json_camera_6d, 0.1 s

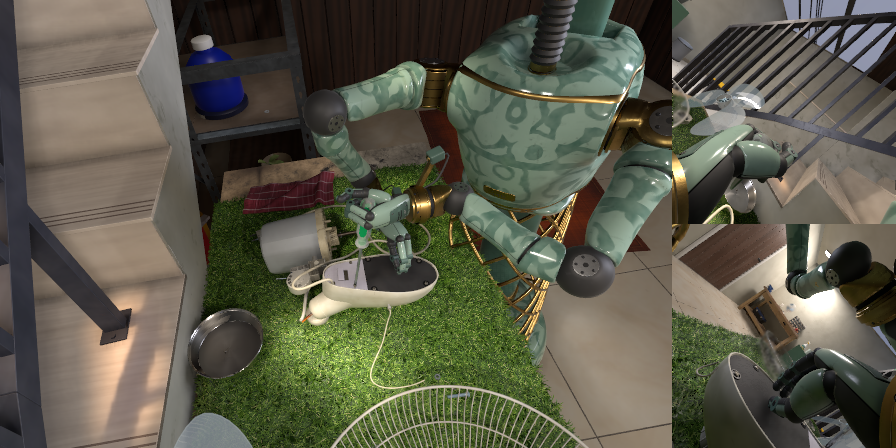R 128 84 805, 15 96 25, 36 18 -92, 7, tips 12 30 103, 18 50 105, 4 50 105. L 4 -43 662, -90 -32 29, 43 -67 60, 0, tips 30 -57 88, 16 -32 54, 5 -32 51. Camera 740, -10 -70 -71
{"right": {"position": [0.128, 0.084, 0.805], "rotation": [0.922, -0.223, 0.317, 0.359, 0.184, -0.915], "gripper": 0.007, "thumb": [0.012, 0.030, 0.103], "index": [0.018, 0.050, 0.105], "middle": [0.004, 0.050, 0.105]}, "left": {"position": [0.004, -0.043, 0.662], "rotation": [0.001, -0.665, -0.747, 0.432, -0.673, 0.600], "gripper": 0.000, "thumb": [0.030, -0.057, 0.088], "index": [0.016, -0.032, 0.054], "middle": [0.005, -0.032, 0.051]}}

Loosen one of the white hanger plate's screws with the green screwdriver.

{"right": {"position": [0.127, 0.088, 0.809], "rotation": [0.922, -0.223, 0.317, 0.360, 0.187, -0.914], "gripper": 0.028, "thumb": [0.011, 0.010, 0.106], "index": [0.018, 0.049, 0.105], "middle": [0.004, 0.050, 0.105]}, "left": {"position": [-0.002, -0.026, 0.651], "rotation": [0.035, -0.628, -0.777, 0.048, -0.776, 0.629], "gripper": 0.000, "thumb": [0.028, -0.061, 0.085], "index": [0.016, -0.034, 0.049], "middle": [0.005, -0.034, 0.047]}}
